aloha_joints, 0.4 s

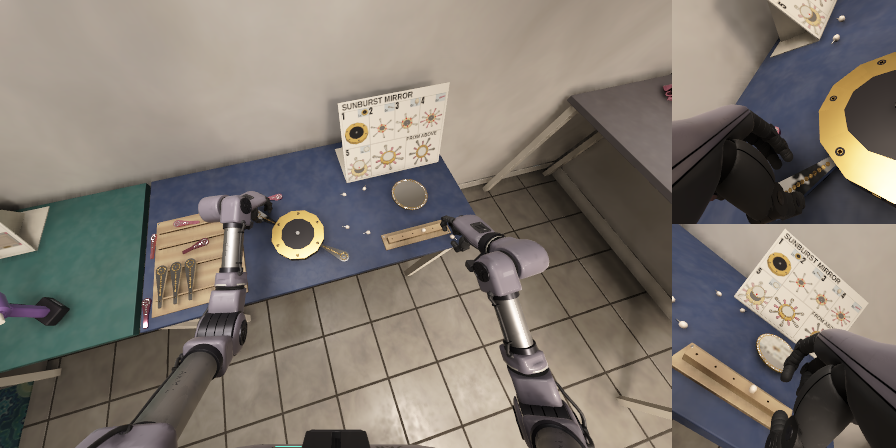R joints -6 33 121 33 -65 3, 470 -350 134, 13 3 -99, 96 26 13, 19, tips 15 23 108, 23 70 110, 5 43 74, -11 40 66, -27 38 59. L joints 23 6 80 23 -72 -29, 592 271 38, -3 1 -100, -89 46 3, 35, tips 15 -22 125, 23 -72 126, 5 -72 125, -11 -40 66, -27 -38 59. Torso joints 634. Base. Head 0 66. Camera 220 0 786, 41 0 -91, 0 -100 0
[0.398, 0.110, 1.395, 0.400, -1.250, -0.508, 0.36, 0.015, -0.022, 0.125, 0.023, -0.072, 0.126, 0.005, -0.072, 0.125, -0.011, -0.040, 0.066, -0.027, -0.038, 0.059, -0.103, 0.579, 2.113, 0.582, -1.140, 0.045, 0.19, 0.015, 0.023, 0.108, 0.023, 0.070, 0.110, 0.005, 0.043, 0.074, -0.011, 0.040, 0.066, -0.027, 0.038, 0.059, 0.634, 0.000, 0.000, 0.000, 0.001, 1.150]

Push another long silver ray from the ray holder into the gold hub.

[0.404, 0.115, 1.451, 0.398, -1.309, -0.484, 0.37, 0.015, -0.021, 0.125, 0.023, -0.072, 0.126, 0.005, -0.072, 0.125, -0.012, -0.041, 0.066, -0.027, -0.038, 0.059, -0.103, 0.579, 2.113, 0.582, -1.140, 0.045, 0.19, 0.015, 0.023, 0.108, 0.023, 0.070, 0.110, 0.005, 0.043, 0.074, -0.011, 0.040, 0.066, -0.027, 0.038, 0.059, 0.634, 0.000, 0.000, 0.000, 0.001, 1.150]
